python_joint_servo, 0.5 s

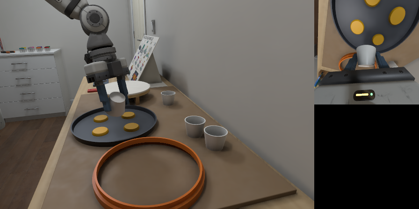R joints -8 31 99 -17 41 58, 644 43 116, 20 -16 -97, 61 79 -1, 55. Torso joints 470. Camera 787 -482 316, -5 93 -36, 100 4 -3
arm.servo_j([-0.147, 0.544, 1.733, -0.297, 0.709, 1.013])
arm.gripper.move(0.055)
torso.move(0.470)

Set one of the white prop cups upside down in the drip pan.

arm.servo_j([-0.247, 0.520, 1.853, -0.843, 0.475, 1.351])
arm.gripper.move(0.053)
